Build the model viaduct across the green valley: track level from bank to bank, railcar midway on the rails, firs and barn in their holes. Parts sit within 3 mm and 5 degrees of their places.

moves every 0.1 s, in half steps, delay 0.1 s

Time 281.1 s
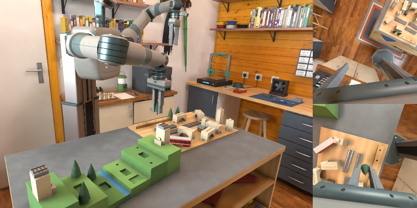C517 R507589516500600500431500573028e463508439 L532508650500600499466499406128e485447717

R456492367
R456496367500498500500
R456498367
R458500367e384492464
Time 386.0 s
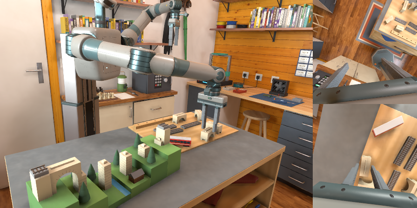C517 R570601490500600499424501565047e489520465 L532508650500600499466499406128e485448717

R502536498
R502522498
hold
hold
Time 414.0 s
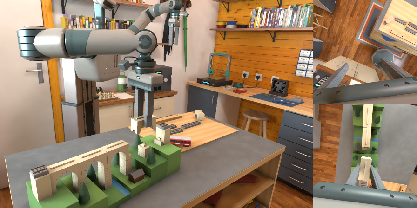C517 R493568417500600500434500575036e409506421 L532508650500600499466499406128e485449717

R486556482
R495538491
R501520496
hold
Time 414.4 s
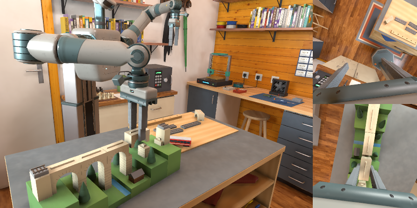C517 R489577413499600500430500571036e406508420 L532508650500600499466499406128e485449717

hold
hold
hold
hold
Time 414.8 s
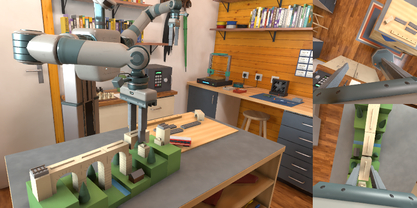C517 R489578413499600500430500571036e406508420 L532508650500600499466499406128e485449717

R501504496
R499508494
R497510492
R495512491500498498500
R495510491
R495510493
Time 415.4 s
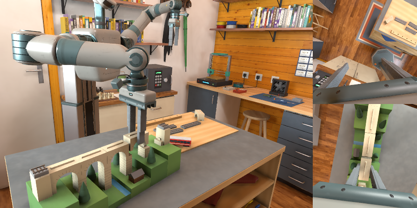C517 R488579412500600500429500571036e405508420 L532508650500600499466499406128e485449717

R497510494500500500500
R499512496
R501514496
R503514496
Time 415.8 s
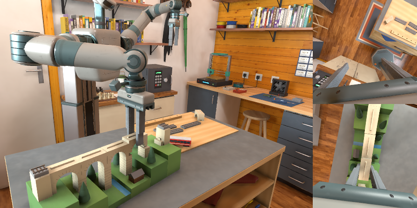C517 R487580412500600500429500571036e404509420 L532508650500600499466499406128e485449717

R503514496
R503514496
R501514496
R501512496
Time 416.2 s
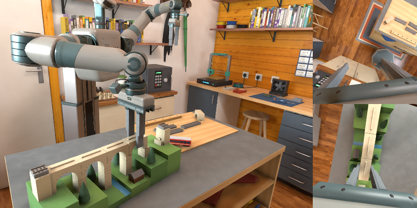C517 R488582412500600500429500571036e404509420 L532508650500600499466499406128e485449717

hold
hold
hold
R503506496500500500511
R503504496
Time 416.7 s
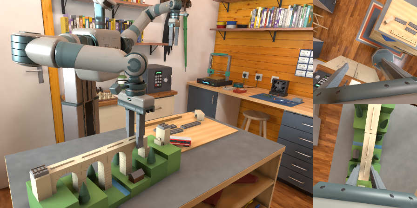C517 R488583411500600499429500571038e404509420 L532508651500600499466499406128e485449717

R502502498
R500498498
R500488498
R502474498
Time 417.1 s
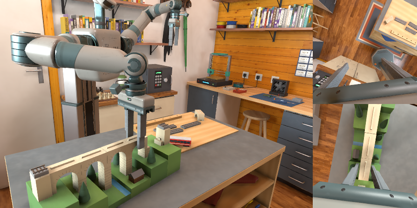C517 R488582412500600499429501571047e404509420 L532508650500600499466499406128e485449717

R507454507502498500500
R513440520502496500500
R527444540502492500500
R538460562500488500500
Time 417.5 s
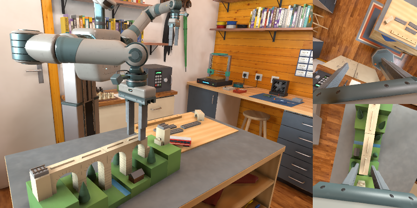C517 R489574414500600500428500570047e405508420 L532508650500600499466499406128e485449717

R551480584500484500500
R563494603500482500500e560480506
R567500614502480500500e574484508
R571502619502480500500e587482514
